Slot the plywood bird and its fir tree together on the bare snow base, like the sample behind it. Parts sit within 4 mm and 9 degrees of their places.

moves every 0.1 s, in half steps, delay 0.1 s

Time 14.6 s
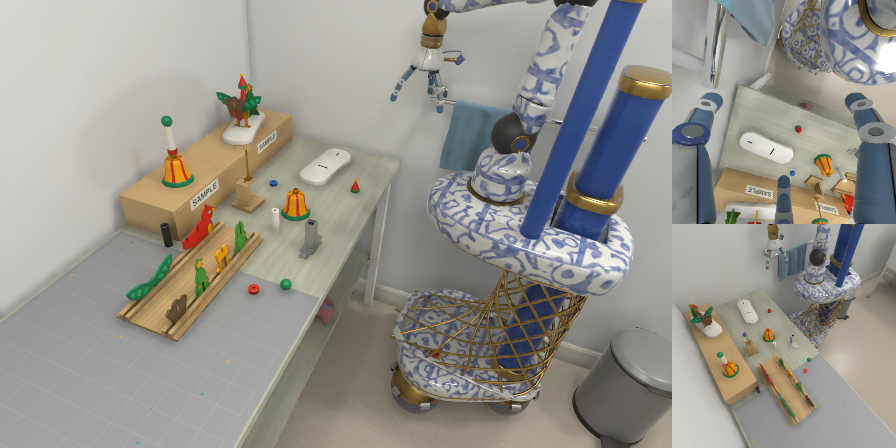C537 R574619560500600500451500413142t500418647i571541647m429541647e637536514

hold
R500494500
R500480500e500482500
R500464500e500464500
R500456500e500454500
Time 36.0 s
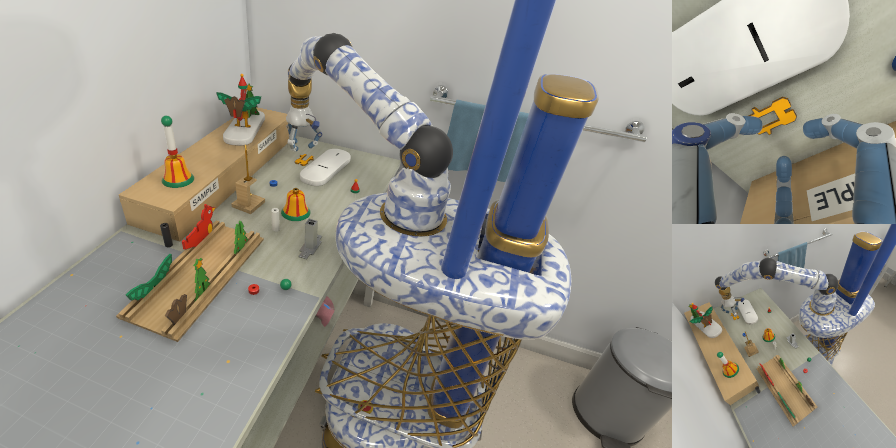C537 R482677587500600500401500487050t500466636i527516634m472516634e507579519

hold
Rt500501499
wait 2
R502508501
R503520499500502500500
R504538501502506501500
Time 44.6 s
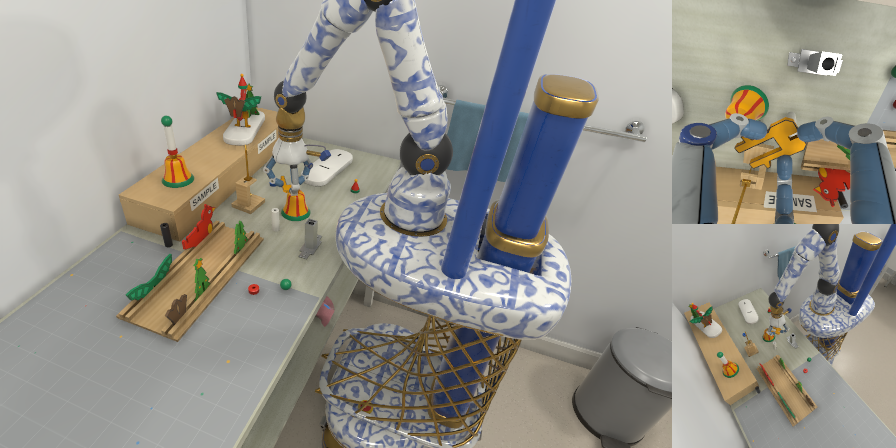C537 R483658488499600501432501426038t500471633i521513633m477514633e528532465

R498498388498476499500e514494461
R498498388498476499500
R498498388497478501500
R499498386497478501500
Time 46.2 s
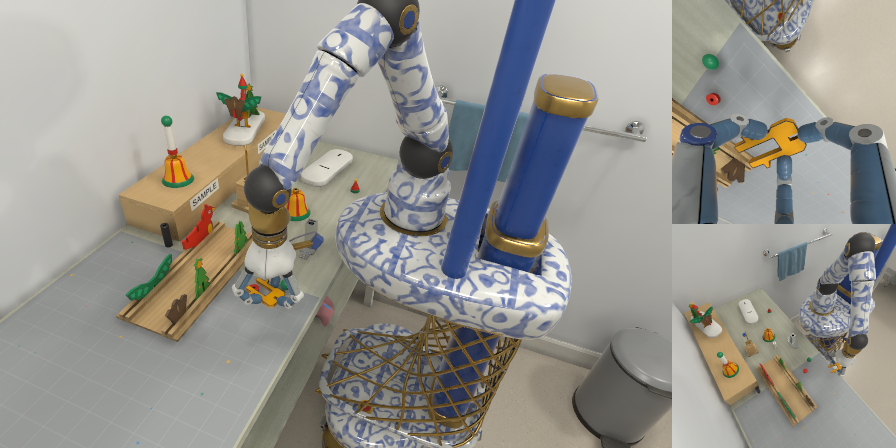C537 R483659392499600501494501400038t500471633i520513632m476514633e525538430

R497552404499478502500
R498566424499480502500
R501576445497484501500
R498574470497490501500
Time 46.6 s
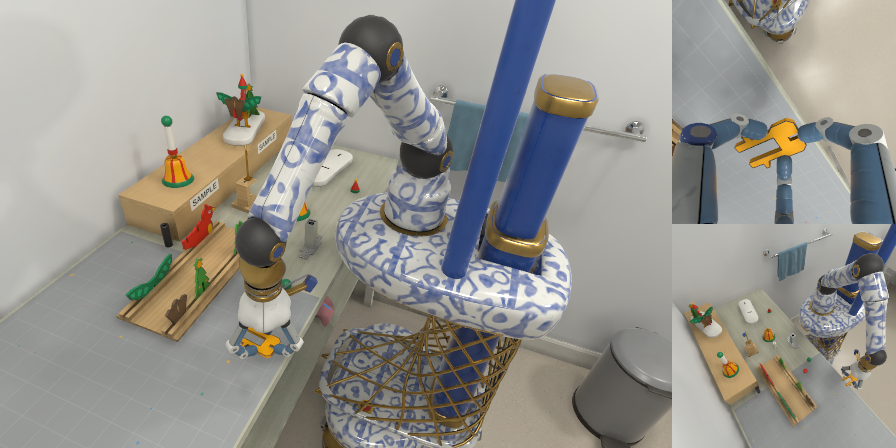C537 R483669372499600501510502401038t500471633i520513632m476514633e518549416

R498564489499494502500
R498544499499498502500
R499524502
R499510502
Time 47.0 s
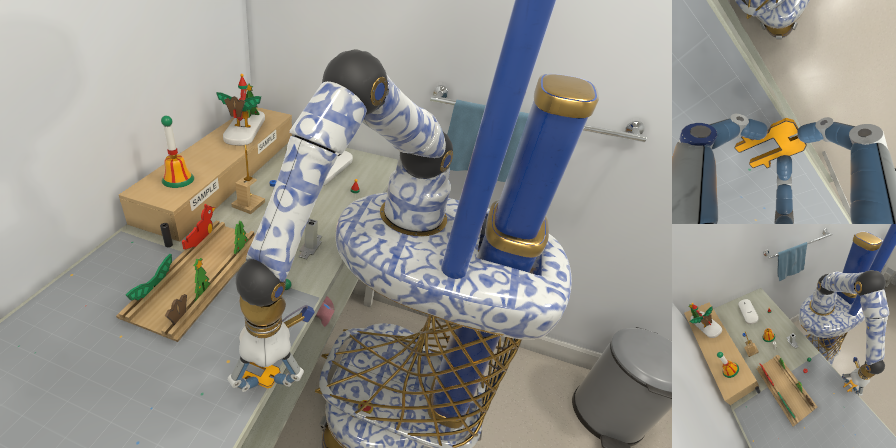C537 R482682367499600501516501401038t500471633i520513632m476514633e514558410

R499504502
Ri497499499m507496497
hold
hold
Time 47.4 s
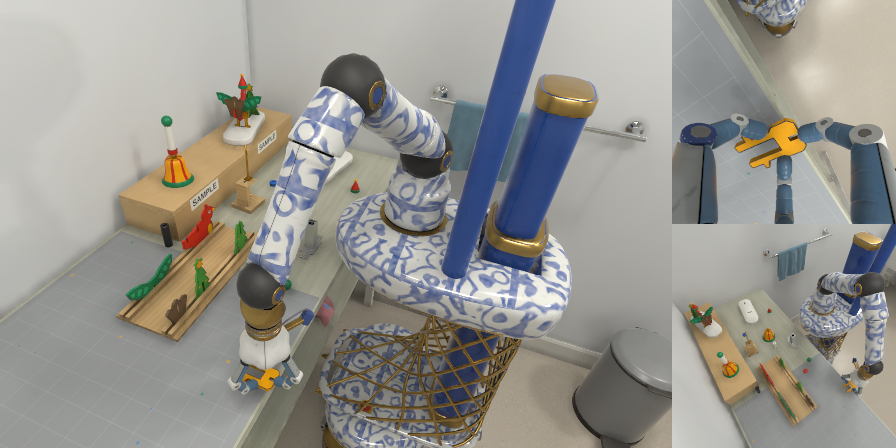C537 R482684368499600501516501401038t500472633i520513632m476514633e513559409

R504508501
R507516500500498500500
R508526498499496502500
R508530498
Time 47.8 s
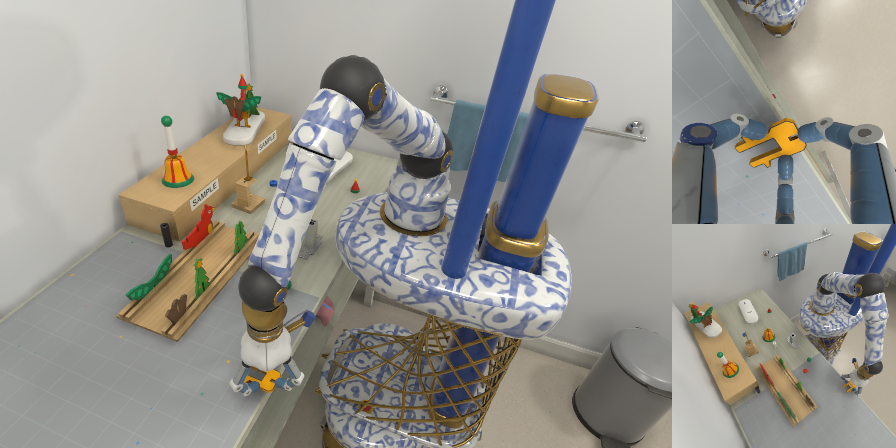C537 R483686367499600501516501401037t500472633i520513633m478515633e513560409

R504524501500498500500
R502514501
R502508501
Ri498498499m505494497
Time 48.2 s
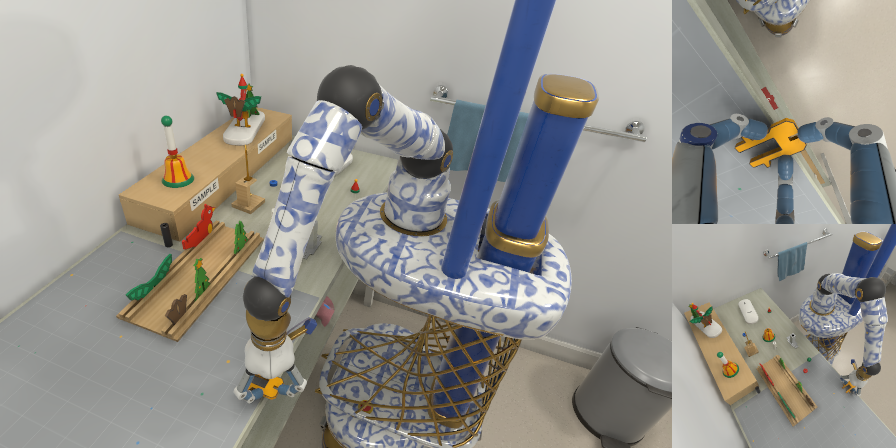C537 R484691367499600500518501402037t500472633i520513633m478515633e512563407

hold
hold
R500500500
R500504500
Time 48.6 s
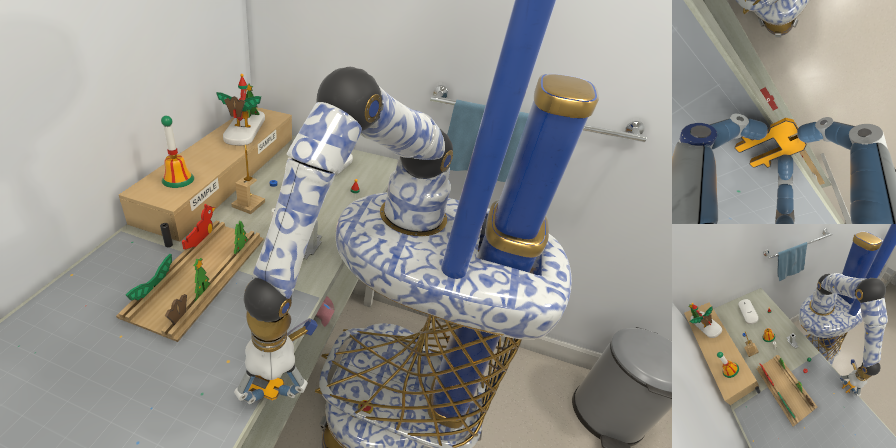C537 R484691367499600500518501402037t500472633i520513633m478515633e512563406

R500506500
R500508500
R500508500
R500498500
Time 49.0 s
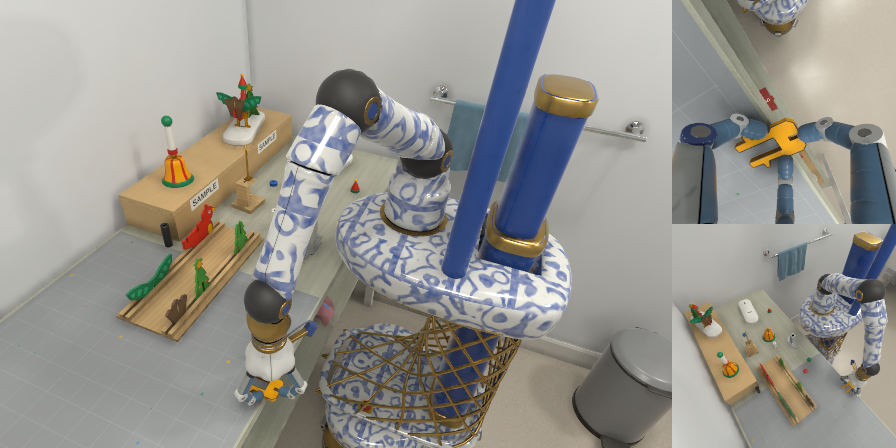C537 R484692367499600500518500402037t500471633i521513632m478515632e512564406

hold
hold
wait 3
Ri498500500m503495498
R499500502t500502499i499500500m501498499
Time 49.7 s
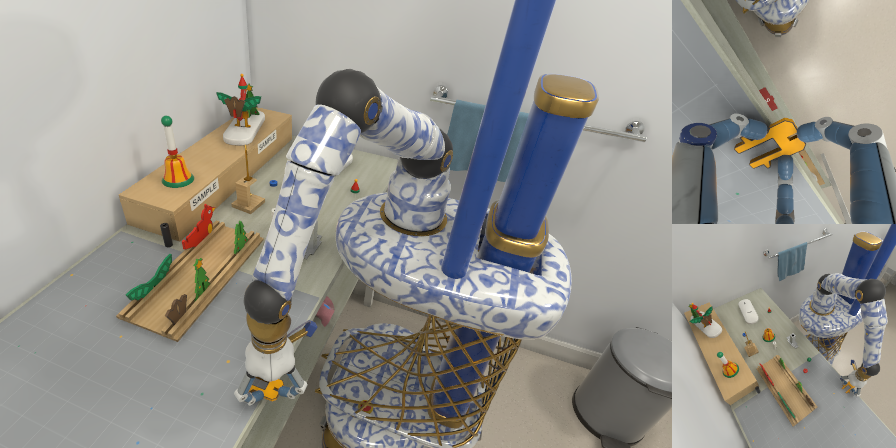C537 R484692367499600500518501402037t500471633i520512632m478515633e512564406

Rt500499500i501500500m499500500
Rt500498500i502500500m499501500
Rt500497500i503501500m498501500
Rt500497500i503502500m497502500
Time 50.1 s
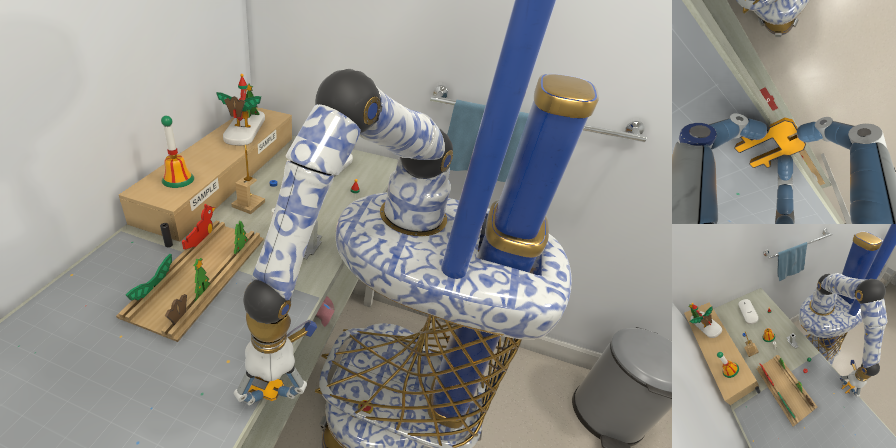C537 R484692367499600500518500402038t500471633i521512633m477515633e512564406

Rt500496502i507504501m495502501
Rt500498501
Rm497500501
hold
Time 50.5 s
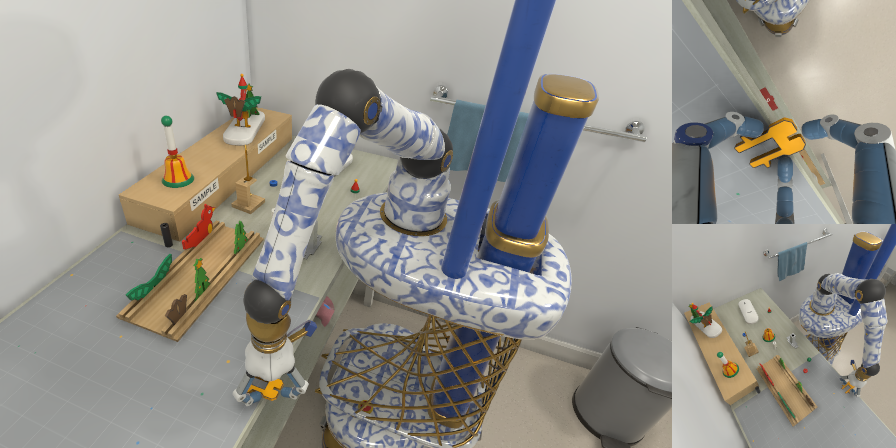C537 R484692367499600500518501402048t500467634i527516633m473517633e512564406

hold
hold
R500490500
R500478500
R500462500
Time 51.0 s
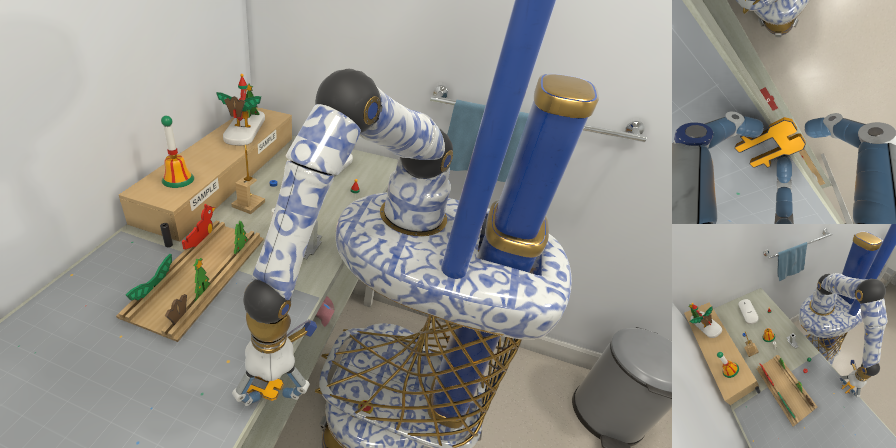C537 R484692367499600500518501402050t500467634i528517634m472517634e512563406

R502450501
R502448501
R500454500
R498468499
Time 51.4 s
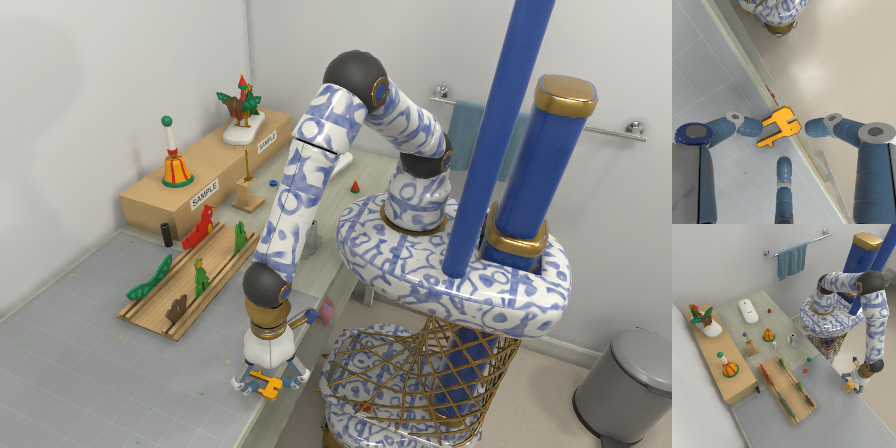C537 R484683367498600500518500402050t500467634i528517634m472517634e514557410

R500480500
R501490498
hold
hold
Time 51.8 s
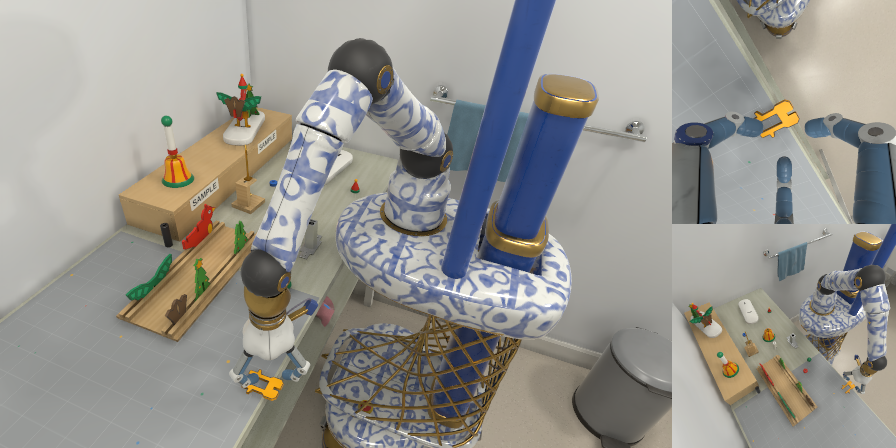C537 R484677367499600500518500402050t500467634i528517634m472517634e516554412

hold
Rt500498502i502501502m498501502
Rt500489508i511506509m489506509
Rt500474513i526515514m473515514
Rt500463511i536521511m463521511
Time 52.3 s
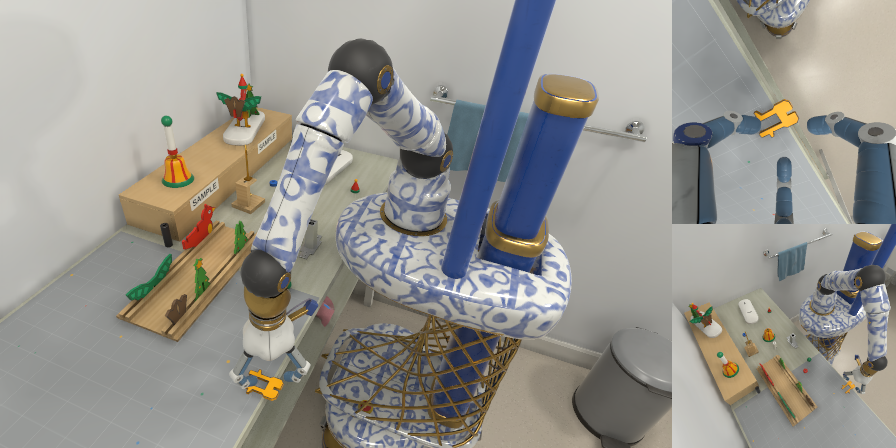C537 R484677367499600500518501402063t500461639i534520639m466520639e516554412

Rt500467505i532518504m468518504
Rt500475500m481511499
hold
Rt500494499
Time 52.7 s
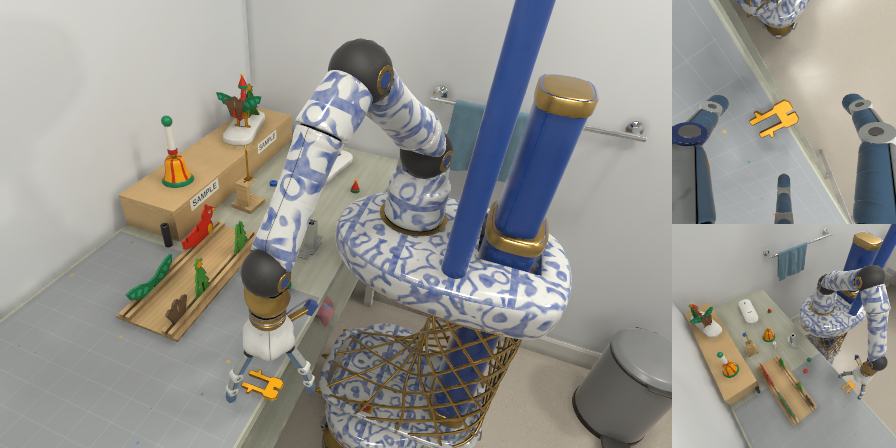C537 R484677367499600500518501402142t500421647i570540647m430540647e516554412

Ri501501500
Re489500509
Re472502524
R499500502498500499500e459506535
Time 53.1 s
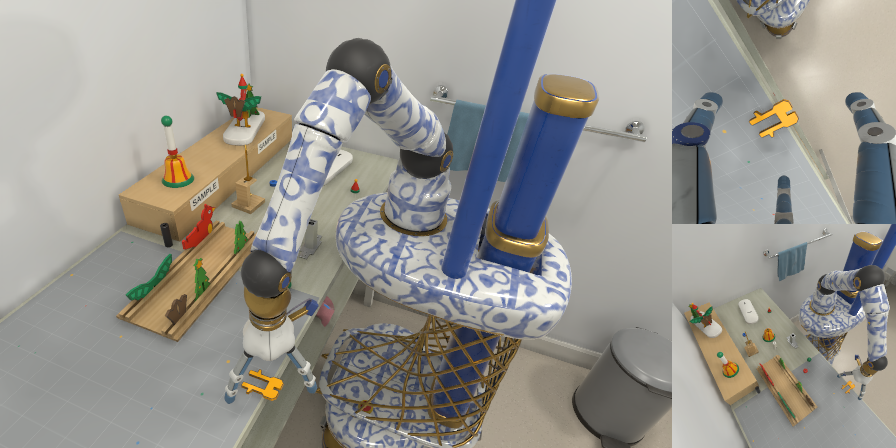C537 R484677367498600500518501402142t500418647i571541647m429541647e515554412

Re454510539
R502500501e452514540
Re450520541
Re449526543
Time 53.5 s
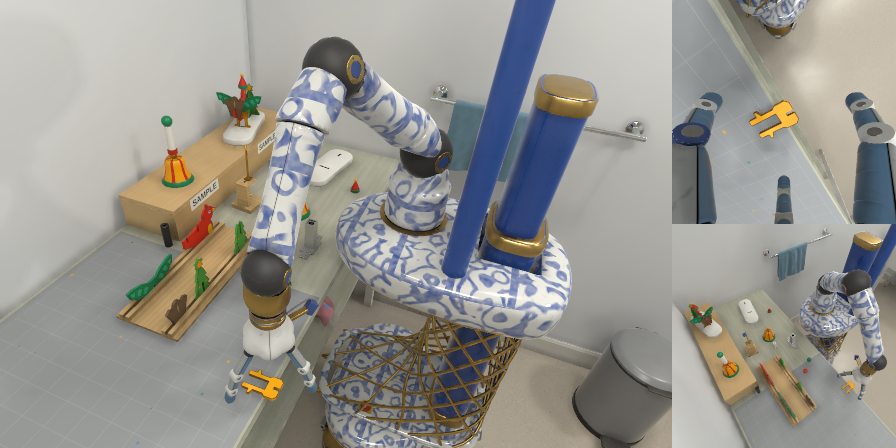C537 R484677367499600500518500402142t500418647i571541647m429541647e506556420

R501494498500506500500t500505500i495497500m504497500e462520535
R504484498500520500500t500511500i491495500m509495500e488500518
R508476496500530500500t500512500i491494500m510494500
R509474497498536499500t500510499i491495499m509495499
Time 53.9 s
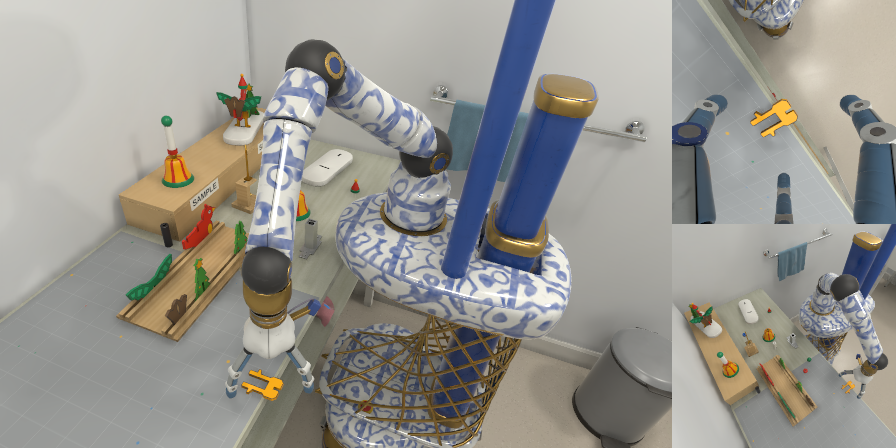C537 R485675367498600500508500400133t500426647i564537647m435537647e499559427

R509476497499536502500t500507500i491495500m509495500
R509476497501536503500t500505500i491495500m510495500
R509480497501534506500t500505500i490494500m510494500
R508482496502532508500t500506500i491495500m510494500
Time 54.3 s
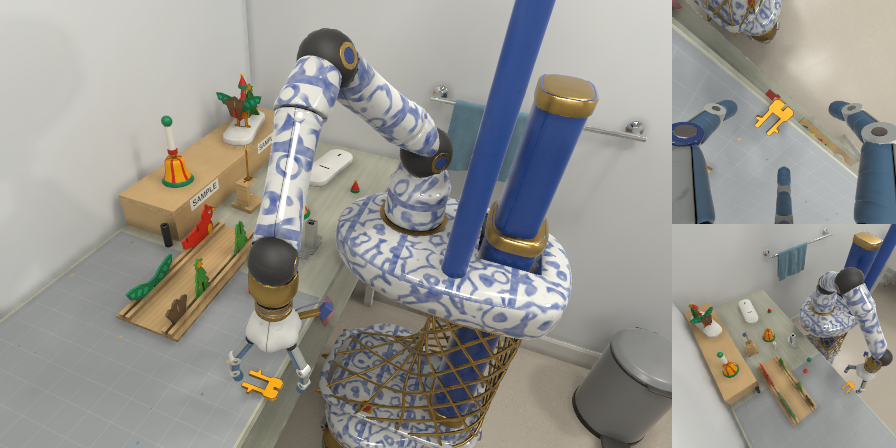C537 R486671366497600500485500401113t500434647i555532647m445532647e503555426

R509484497502532511500t500507500i491495500m510494500
R509484497503532514500t500508500i490494500m510494500
R509484497502532516500t500508500i490494500m510494500
R509488497503528517500t500508500i490494500m510494500
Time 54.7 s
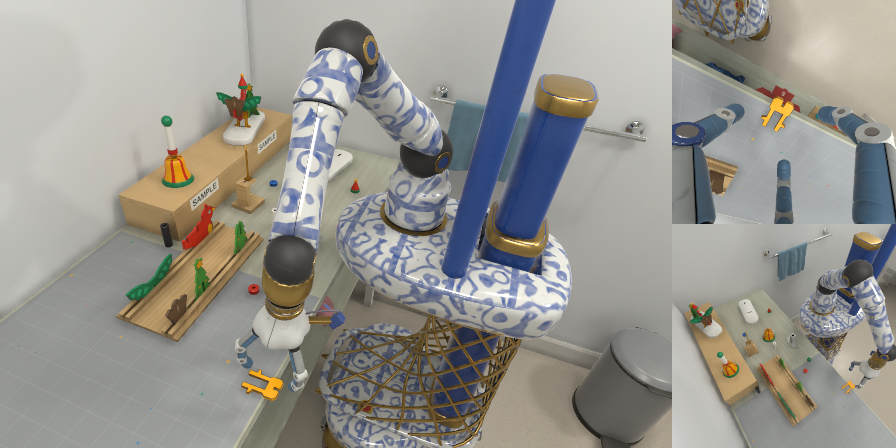C537 R488667366490599503462498408090t500442647i544526647m457525647e510551423

R508490496502528518500t500508500i490494500m511494500
R508490496501528520500t500508500i489494500m511494500
R509490497502528523500t500511500i489494500m511494500
R511492498500528524500t500512500i490494500m506497500
